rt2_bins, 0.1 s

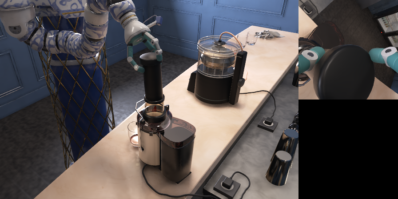R 719 414 432, 58 41 -70, 78 -51 35, 67, tips 0 -43 146, 34 20 146, -37 20 146. Camera 1512 320 802, -84 8 -54, 11 99 -2

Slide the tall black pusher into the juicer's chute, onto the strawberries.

0 130 129 125 125 131 128 162 128 128 128 129 128 128 129 128 127
